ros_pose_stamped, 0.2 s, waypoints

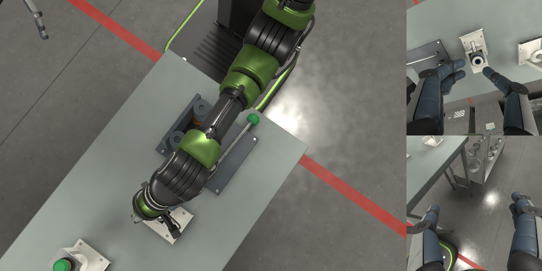R 548 -338 140, 70 36 -61, 47 -88 2, 126, tips 0 -75 146, 12 74 147, -12 74 147. L 687 237 199, 3 3 -100, 91 -41 1, 30, tips 0 24 145, 12 -24 146, -12 -23 146. Base. Camera 690 358 1309, -17 -12 -98, -59 81 0
right_pose: {position: {x: 0.5476, y: -0.3382, z: 0.1402}, orientation: {x: -0.870, y: -0.223, z: -0.428, w: 0.099}}
right_gripper: {position: 0.1261}
right_thumb: {thumb_x: 0.0000, thumb_y: -0.0749, thumb_z: 0.1456}
right_index: {index_x: 0.0115, index_y: 0.0737, index_z: 0.1467}
right_middle: {middle_x: -0.0115, middle_y: 0.0737, middle_z: 0.1467}
left_pose: {position: {x: 0.6874, y: 0.2374, z: 0.1991}, orientation: {x: -0.839, y: -0.544, z: -0.020, w: 0.007}}
left_gripper: {position: 0.0303}
left_thumb: {thumb_x: 0.0000, thumb_y: 0.0238, thumb_z: 0.1448}
left_index: {index_x: 0.0115, index_y: -0.0240, index_z: 0.1463}
left_middle: {middle_x: -0.0115, middle_y: -0.0232, middle_z: 0.1462}
base: {forward: 0.0000, left: 0.0000, turn_left: 0.000}

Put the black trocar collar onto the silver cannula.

right_pose: {position: {x: 0.5472, y: -0.3377, z: 0.1408}, orientation: {x: -0.870, y: -0.223, z: -0.429, w: 0.099}}
left_pose: {position: {x: 0.6433, y: 0.2298, z: 0.1891}, orientation: {x: -0.831, y: -0.546, z: -0.101, w: -0.043}}
left_gripper: {position: 0.0472}
left_thumb: {thumb_x: 0.0000, thumb_y: 0.0336, thumb_z: 0.1448}
left_index: {index_x: 0.0115, index_y: -0.0328, index_z: 0.1463}
left_middle: {middle_x: -0.0115, middle_y: -0.0324, middle_z: 0.1462}
base: {forward: -0.0005, left: 0.0006, turn_left: 0.000}
